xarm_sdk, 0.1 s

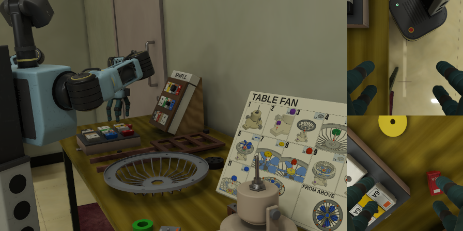R 499 61 89, -2 7 -100, 95 30 0, 77, tips 19 -47 131, 19 47 131, -19 47 131, -19 -46 131. L 293 287 150, -13 -23 -97, -87 50 0, 78, tips 19 47 131, 19 -47 131, -19 -47 131, -19 47 131. Base. Camera -727 -1148 481, 78 58 -23, 59 -81 -6
right.set_servo_cartesian([499.4, 61.4, 88.8, 179.8, -4.4, 107.3])
right.set_gripper_position(589)
right.move_thumb(18.6, -46.8, 131.0)
right.move_index(18.6, 46.9, 131.3)
right.move_middle(-18.6, 46.6, 131.1)
right.move_ring(-18.6, -46.5, 131.3)
left.set_servo_cartesian([293.2, 286.9, 149.6, -180.0, -15.1, -120.0])
left.set_gripper_position(593)
left.move_thumb(19.0, 47.4, 131.1)
left.move_index(18.6, -46.8, 130.9)
left.move_middle(-18.6, -47.3, 131.0)
left.move_ring(-18.6, 46.9, 131.3)
base.move(0.0, 0.0, 0.0)

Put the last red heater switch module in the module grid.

right.set_servo_cartesian([512.0, 79.6, 89.3, 179.7, -12.1, 82.3])
right.set_gripper_position(592)
right.move_thumb(18.6, -46.9, 131.0)
right.move_index(18.6, 46.7, 130.8)
right.move_middle(-18.6, 46.2, 130.7)
right.move_ring(-18.6, -46.3, 130.8)
left.set_servo_cartesian([293.2, 286.7, 149.6, -180.0, -15.0, -120.0])
left.set_gripper_position(596)
left.move_thumb(19.0, 47.5, 131.1)
left.move_index(18.6, -47.1, 130.9)
left.move_middle(-18.6, -47.4, 131.1)
left.move_ring(-18.6, 46.3, 131.3)
